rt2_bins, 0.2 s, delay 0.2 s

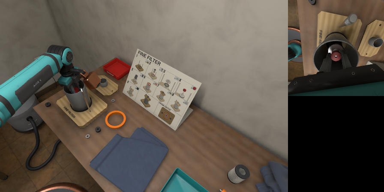R 614 191 978, 0 0 -100, 97 23 0, 29. Base. Camera 281 -432 1654, 56 33 -76, 52 -85 1

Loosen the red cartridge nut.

0 128 128 128 128 128 214 255 128 128 128
